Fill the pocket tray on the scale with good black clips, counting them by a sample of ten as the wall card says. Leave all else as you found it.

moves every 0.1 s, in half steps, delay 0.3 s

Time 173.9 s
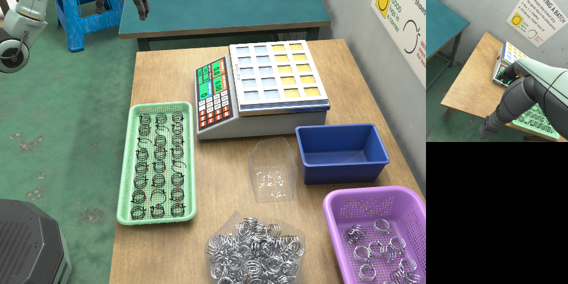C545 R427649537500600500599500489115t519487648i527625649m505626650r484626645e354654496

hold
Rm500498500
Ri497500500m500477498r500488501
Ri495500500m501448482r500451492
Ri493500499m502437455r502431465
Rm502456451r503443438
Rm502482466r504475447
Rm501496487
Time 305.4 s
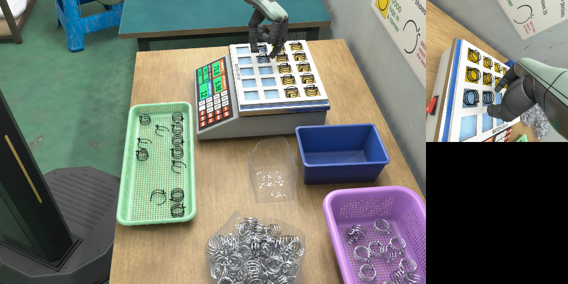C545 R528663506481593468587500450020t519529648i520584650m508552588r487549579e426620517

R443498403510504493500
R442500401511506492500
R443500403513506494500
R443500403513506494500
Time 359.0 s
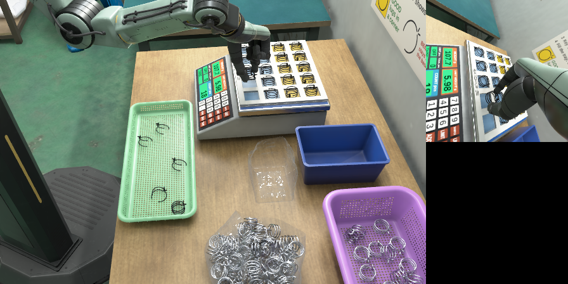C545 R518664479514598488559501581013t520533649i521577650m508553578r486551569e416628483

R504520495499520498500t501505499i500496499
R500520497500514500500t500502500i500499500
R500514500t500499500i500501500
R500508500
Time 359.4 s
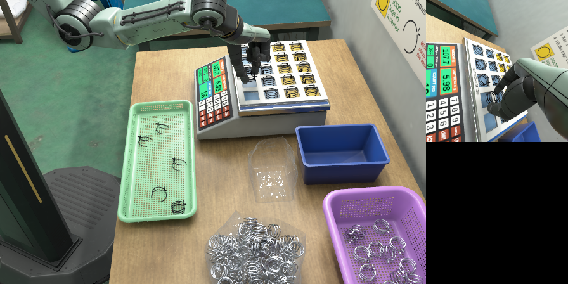C545 R518665479515598487564501577013t520533649i521577650m508553578r486551569e415629483

Rt500499500
Rt500499500i500501500
R500496500t500497500i500503500
Rt500496500i499504500
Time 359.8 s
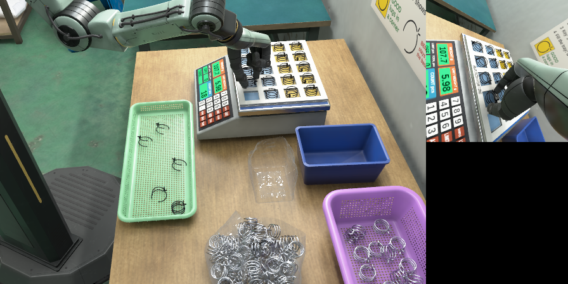C545 R518668478514598487567501575016t520531649i521579650m508553578r486551569e413630484

Rt500498500m500499504r500499504
Rm500500507r500499506
R498498501m500499508r501498508
Rm500500506r501499506
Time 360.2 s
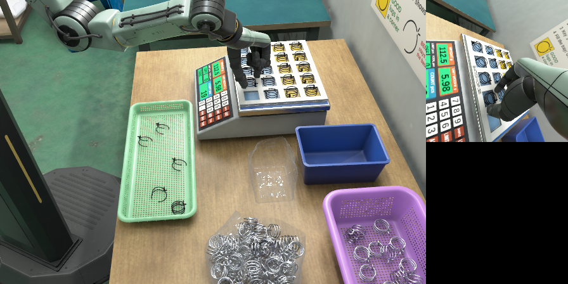C545 R518668478514598486567501575021t519528649i520582650m508553578r486551569e413630484

R500496500m500499504r500499504
R498482497m500500503r500500502
R495466489500502500500
R481464467502514499500r500500501
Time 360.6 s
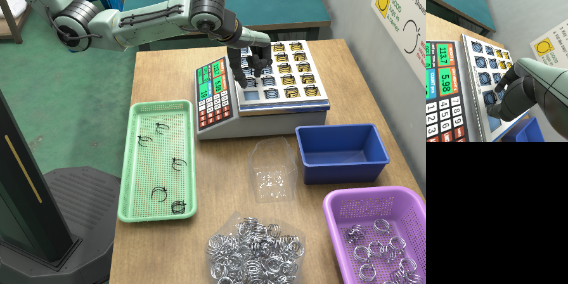C545 R518667479514598486567501575020t519528649i520583650m508552587r487548578e413630484

R466472446504526499500
R461484435506532501500
R459496431506534501500
R461500435504534502500
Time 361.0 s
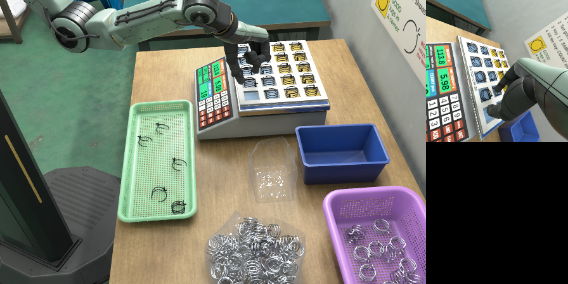C545 R515661473514598486572500569020t519528649i520583650m508552589r487548580e413631483

R462502436504534502500
R465500437503534500500
R464502439503534500500
R465502441504534499500
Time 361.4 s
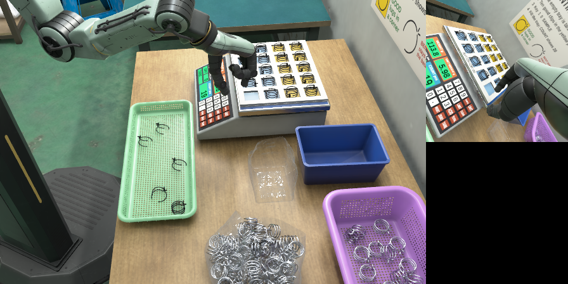C545 R506659459510599488587498549020t519528649i520583650m508552589r487548580e405635480

R467506443504534499500
R468514444504534502500
R467524447504534502500
R471528449503536500500
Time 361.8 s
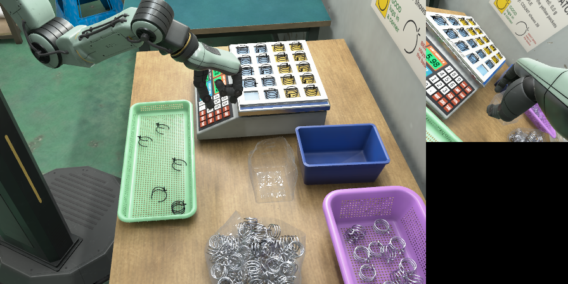C545 R498660445507599489597496524020t519528649i520583650m508552589r487548580e398638478

R471530449503536500500
R471532449503534500500
R468532449503534500500
R468534449503534500500
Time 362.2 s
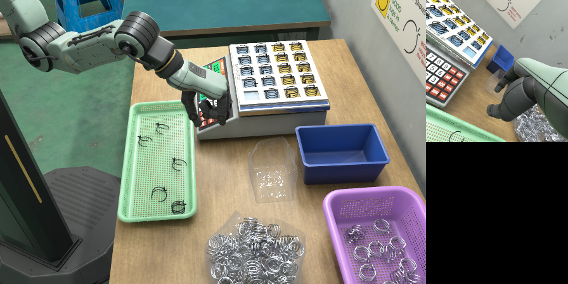C545 R491665433504600491600496497020t519528649i520583650m508552589r487548580e393640477

R470534448504534499500
R469534446504534499500
R466536446503534500500
R465536444503534500500
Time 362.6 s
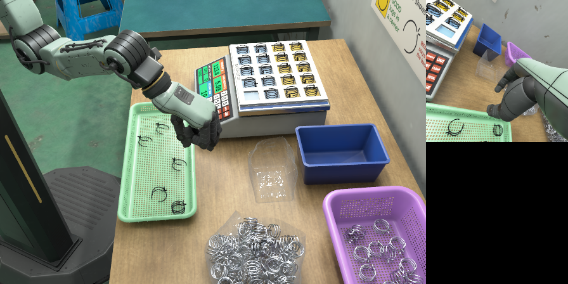C545 R485673422502600494595497470020t519528649i520583650m508552589r487548580e388642477

R465538441503534500500
R465542441503534500500
R469544446503530500500
R479542463500518500500
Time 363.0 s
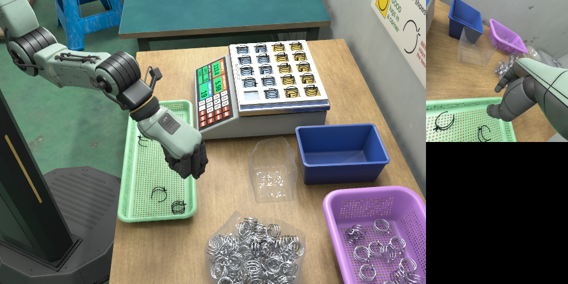C545 R477681409501600498584499446020t519528649i520583650m508552589r487548580e385643477

R490534483
R497520495500502500500
hold
R500500500
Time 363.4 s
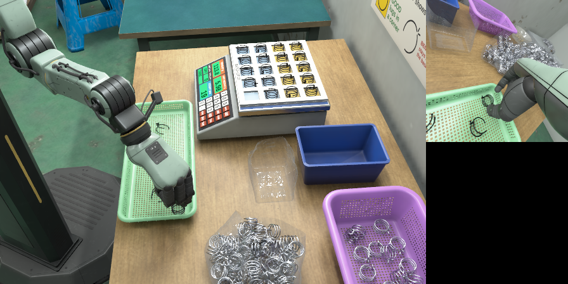C545 R472690399500600500573500432020t519528649i520583650m508552589r487548580e384643474

hold
R501500502
R505502504498500501500
R508506504
R505516504
R501526502500498500500
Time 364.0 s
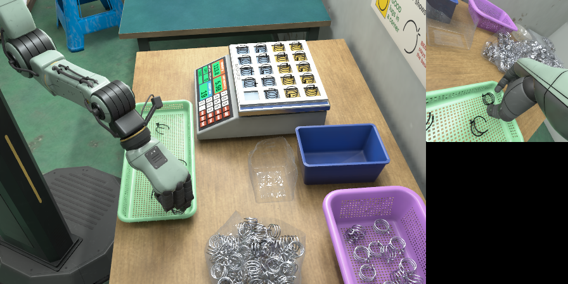C545 R471692399500600500573500432020t519528649i520583650m508552589r487548580e384643474

R500524500
R499516498
R499510498
R500504500
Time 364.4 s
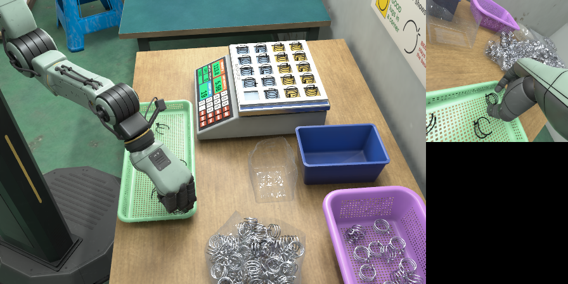C545 R473695400500600500573500432020t519528649i520583650m508552589r487548580e384643475

hold
hold
Rt500503500i500498500
R501502502500502500500t500506500i500495500
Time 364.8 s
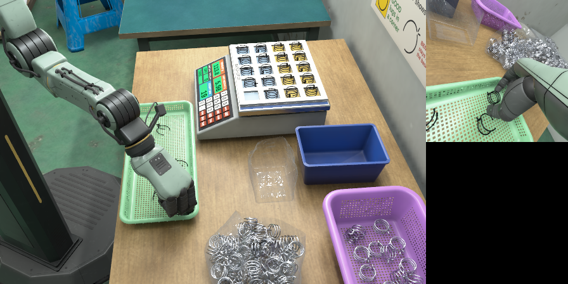C545 R473698400500600500574500432020t519528649i520583650m508552589r487548580e384643475

hold
Rt500505500i501495500
Rt500502499i500497499
Rt500505498i501494498m500501498r500500498
Rt501506498i501493498m500500496r500500496
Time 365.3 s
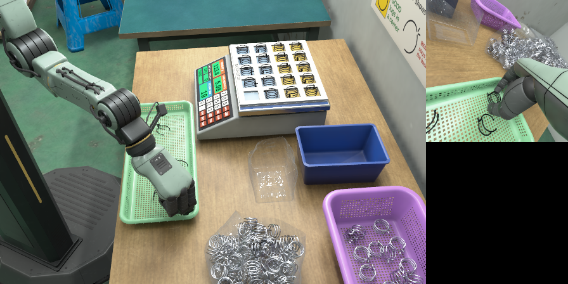C545 R473698400500600500573500432014t519533649i520580650m508552589r487548580e384643475

Ri501494499
R500488500m500500496r500500496
R500470500m500500496r500500497
R506450508t500506499m500500496r500500497
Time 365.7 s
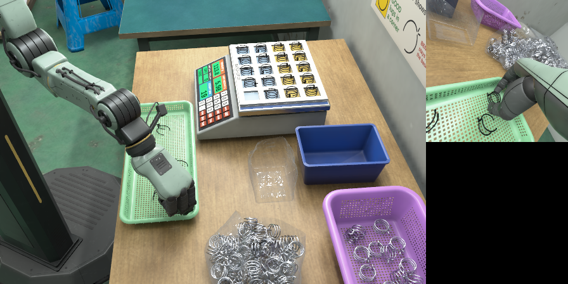C545 R473698400500600500573500432013t520533648i520579650m508552586r487548576e384643475

R515434521500496500500m500500496r500501497
R529432541500494500500
R543440560500494500500m500501497r500501498
R549446573501494502500
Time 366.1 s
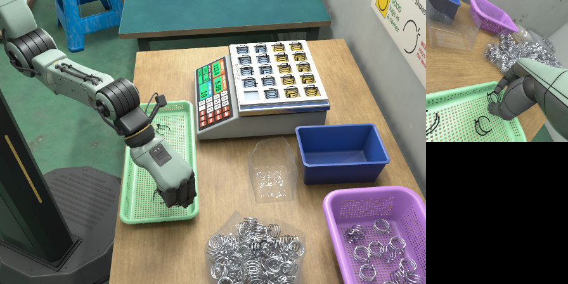C545 R474690401500600500573500432013t520533648i521579650m509552581r487548573e384643475

R552448576503492500500t501506499r500501498
R552450573502492499500
R552450573500492500500
R552448573501492502500
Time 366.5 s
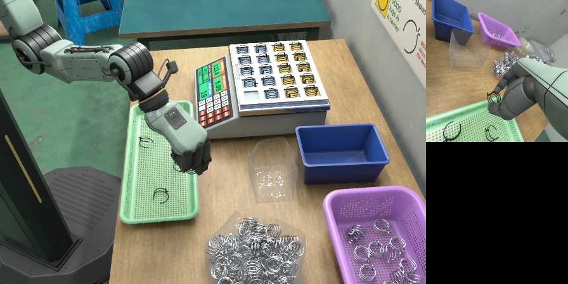C545 R484675417500600499577500436013t519534648i521579650m509553578r487550570e389642479

R552448576503492500500
R553456578502492499500
R556470578500492500500
R558482581501492502500
